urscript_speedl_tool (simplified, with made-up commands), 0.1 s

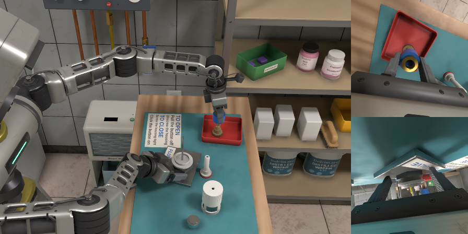R 4 980 837, 60 62 51, -65 0 76, 88. L 164 912 1023, 16 99 1, 9 0 -100, 42. Base. Camera 1018, 1 67 74, 100 -1 0

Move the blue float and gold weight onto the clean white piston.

right: speedl(in_tool([0.000, 0.000, 0.000, 0.00, 0.00, 0.00]), a=5)
right: rq_move(51)
left: speedl(in_tool([-0.040, 0.136, -0.108, 0.00, 0.00, 0.00]), a=5)
left: rq_move(166)
set_base([0.000, 0.000, 0.00])
